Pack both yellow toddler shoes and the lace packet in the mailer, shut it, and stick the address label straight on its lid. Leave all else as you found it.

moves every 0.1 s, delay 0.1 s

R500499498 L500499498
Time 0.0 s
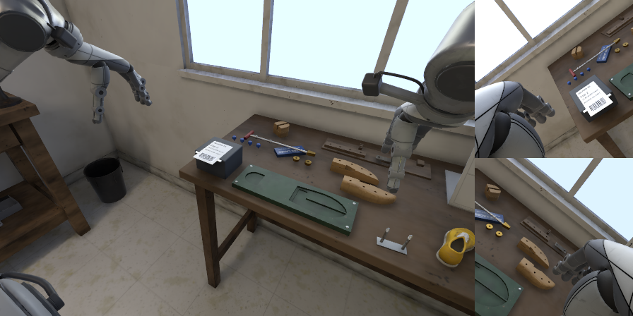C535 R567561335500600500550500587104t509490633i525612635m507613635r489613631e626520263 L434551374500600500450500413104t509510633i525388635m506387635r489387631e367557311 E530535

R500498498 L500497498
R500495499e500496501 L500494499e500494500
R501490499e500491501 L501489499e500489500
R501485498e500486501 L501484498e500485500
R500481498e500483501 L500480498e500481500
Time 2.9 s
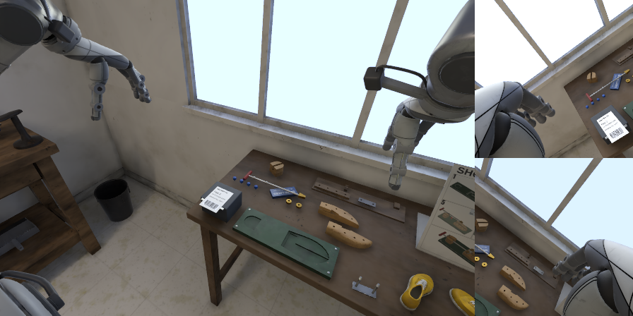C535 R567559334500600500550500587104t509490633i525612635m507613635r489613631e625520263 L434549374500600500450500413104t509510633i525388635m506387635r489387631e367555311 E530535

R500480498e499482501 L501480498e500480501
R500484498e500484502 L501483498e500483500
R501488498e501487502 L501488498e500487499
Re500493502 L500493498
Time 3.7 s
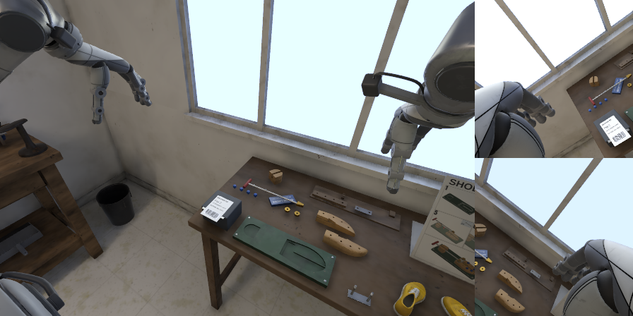C535 R567561334500600500550500587104t509490633i525612635m507613635r489613631e626520263 L434551374500600500450500413104t509510633i525388635m506387635r489387631e367557311 E530535

hold
E490504
E465513
E431526
E400537
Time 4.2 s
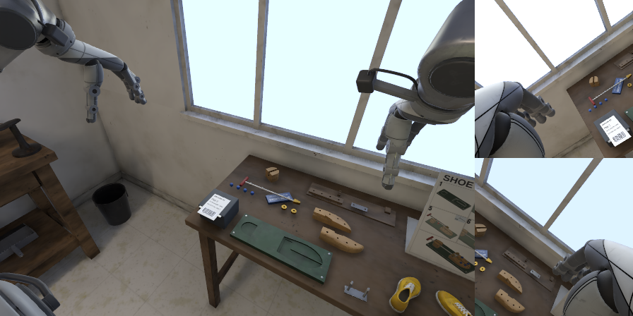C536 R563560337500600500547500588104t509490633i525612635m507613635r489613631e624520268 L429551372500600500454500411104t509510633i525388635m506387635r489387631e364556306 E528536

E384543
E389542
E414533
hold
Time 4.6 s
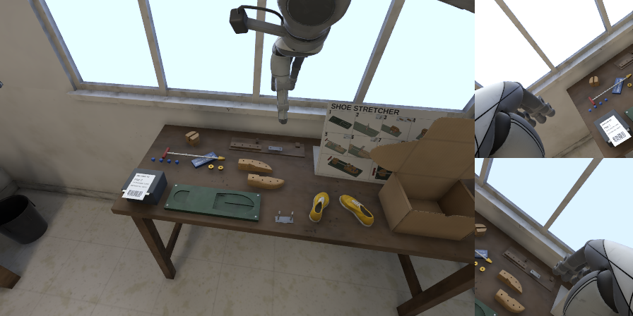C545 R511557356500600500506500600104t509490633i525612635m507613635r489613631e596517318 L375547331500600500495500400104t509510633i525388635m506387635r489387631e344553245 E503545

R501499499
hold
hold
hold
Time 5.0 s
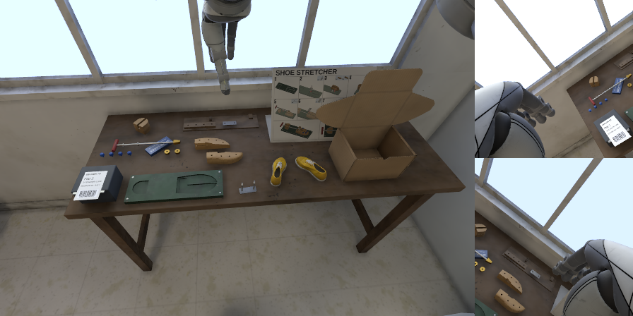C549 R489556357500600500488500599104t509490633i525612635m507613635r489613631e579515335 L359546309500600500512500401104t509510633i525388635m506387635r489387631e343552219 E493549

hold
hold
L505511506500502500500
L508523514499505501500
L510535522498507501500
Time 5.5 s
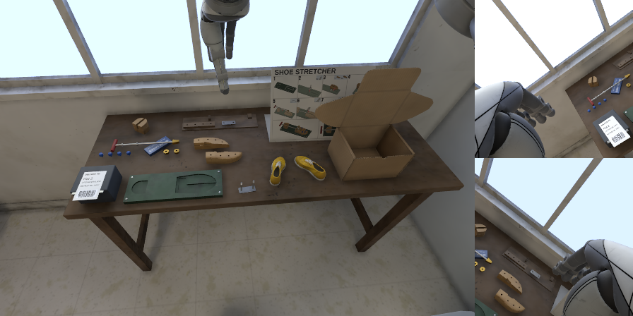C549 R489556357500600500488500599104t509490633i525612635m507613635r489613631e579515335 L360549311501600500511500401104t509510633i525388635m506387635r489387631e343552219 E493549

L511541526498508501500
L513545527499509500500
L513545527499510500500
L513544527499509500500
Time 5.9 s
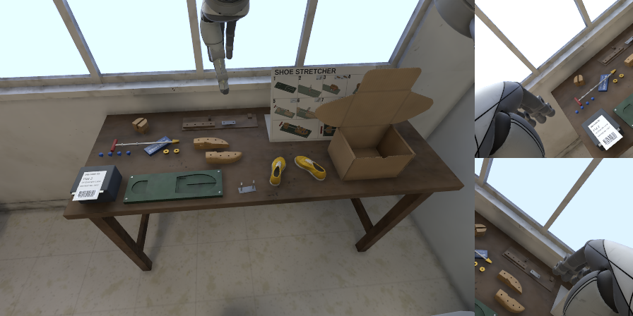C549 R489556357500600500488500599104t509490633i525612635m507613635r489613631e579515335 L364566322499600496499496400104t509510633i525388635m506387635r489387631e343552220 E493549

L513544527499509500500
L512545527500509501500
L512545527500509501500
L513545527499509500500e502531530
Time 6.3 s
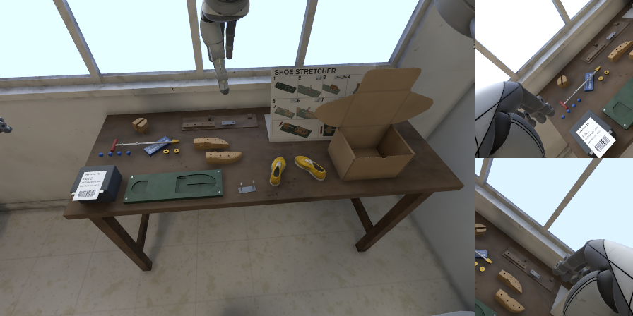C549 R489556357500600500488500599104t509490633i525612635m507613635r489613631e579515335 L368585333498600493486493401104t509510633i525388635m506387635r489387631e343551227 E493549

L513545528499509500500e505539534
L514545528499509500500e508541535
L514545528500509501500
L513545528500509501500
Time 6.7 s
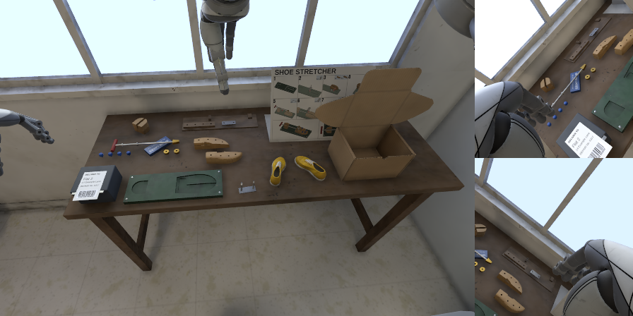C549 R489556357500600500488500599104t509490633i525612635m507613635r489613631e579515335 L373604345497599490473489404104t509510633i525388635m506387635r489387631e345564240 E493549

L513545527499510501500
L514545527499510501500
L514544528499509501500
L513544528499509501500
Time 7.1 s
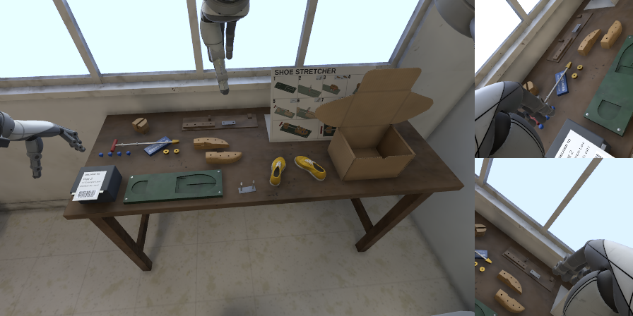C549 R489556357500600500488500599104t509490633i525612635m507613635r489613631e579515335 L378623356495599488461487409104t509510633i525388635m506387635r489387631e350577253 E493549

L512543527499509501500
L511536522500507501500
L509527517500505501500
L506514509500503501500
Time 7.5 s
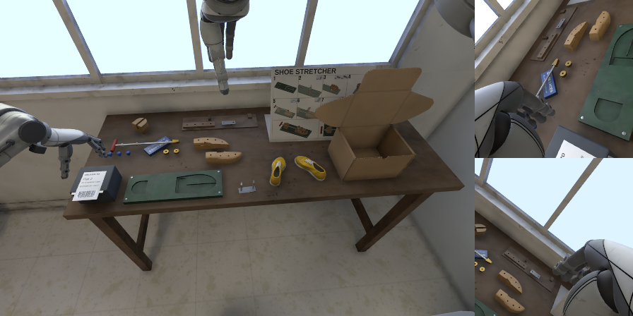C549 R489556357500600500488500599104t509490633i525612635m507613635r489613631e579515335 L382639366493599486451484414104t509510633i525388635m506387635r489387631e358587264 E493549

hold
L501499499
L501499498501500500500
L501499499
